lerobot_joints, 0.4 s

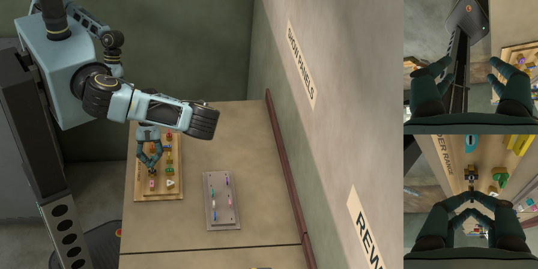R joints 69 33 -113 126 -108 96 -51, 212 -167 100, -22 -42 -88, 88 -47 0, 0, tips 19 -5 130, 19 10 130, -19 5 130, -19 -4 130. L joints 62 78 -97 136 -94 65 9, 230 189 134, -30 -31 -90, 72 -70 0, 64, tips 18 40 131, 19 -40 131, -19 -40 131, -19 40 131. Torso joints 851. Base. Camera -209 -1192 1255, 38 62 -68, 85 -53 -1
{"right_j1.pos": 69.3, "right_j2.pos": 33.0, "right_j3.pos": -113.3, "right_j4.pos": 125.9, "right_j5.pos": -108.2, "right_j6.pos": 96.4, "right_j7.pos": -51.4, "right_grip.pos": 0, "right_thumb_x.pos": 18.6, "right_thumb_y.pos": -4.9, "right_thumb_z.pos": 129.6, "right_index_x.pos": 18.6, "right_index_y.pos": 9.7, "right_index_z.pos": 130.4, "right_middle_x.pos": -18.6, "right_middle_y.pos": 4.9, "right_middle_z.pos": 130.0, "right_ring_x.pos": -18.6, "right_ring_y.pos": -4.2, "right_ring_z.pos": 130.3, "left_j1.pos": 61.5, "left_j2.pos": 77.7, "left_j3.pos": -96.7, "left_j4.pos": 135.6, "left_j5.pos": -93.9, "left_j6.pos": 64.7, "left_j7.pos": 9.2, "left_grip.pos": 58, "left_thumb_x.pos": 18.1, "left_thumb_y.pos": 40.2, "left_thumb_z.pos": 130.9, "left_index_x.pos": 18.6, "left_index_y.pos": -40.4, "left_index_z.pos": 131.3, "left_middle_x.pos": -18.6, "left_middle_y.pos": -40.0, "left_middle_z.pos": 131.4, "left_ring_x.pos": -18.6, "left_ring_y.pos": 40.2, "left_ring_z.pos": 131.1, "t1.pos": 851.1, "forward.pos": 0.0, "left.pos": 0.0, "turn_left.pos": 0.0}

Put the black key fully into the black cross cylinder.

{"right_j1.pos": 68.9, "right_j2.pos": 32.9, "right_j3.pos": -113.5, "right_j4.pos": 125.6, "right_j5.pos": -108.5, "right_j6.pos": 96.0, "right_j7.pos": -51.5, "right_grip.pos": 0, "right_thumb_x.pos": 18.6, "right_thumb_y.pos": 22.8, "right_thumb_z.pos": 110.9, "right_index_x.pos": 18.6, "right_index_y.pos": -31.1, "right_index_z.pos": 96.8, "right_middle_x.pos": -18.6, "right_middle_y.pos": -32.5, "right_middle_z.pos": 96.3, "right_ring_x.pos": -18.6, "right_ring_y.pos": 33.3, "right_ring_z.pos": 95.7, "left_j1.pos": 61.5, "left_j2.pos": 77.7, "left_j3.pos": -96.7, "left_j4.pos": 135.6, "left_j5.pos": -93.9, "left_j6.pos": 64.7, "left_j7.pos": 9.2, "left_grip.pos": 58, "left_thumb_x.pos": 18.1, "left_thumb_y.pos": 40.4, "left_thumb_z.pos": 130.9, "left_index_x.pos": 18.6, "left_index_y.pos": -40.1, "left_index_z.pos": 131.5, "left_middle_x.pos": -18.6, "left_middle_y.pos": -39.8, "left_middle_z.pos": 131.6, "left_ring_x.pos": -18.6, "left_ring_y.pos": 40.6, "left_ring_z.pos": 131.1, "t1.pos": 851.1, "forward.pos": 0.0, "left.pos": 0.0, "turn_left.pos": 0.0}
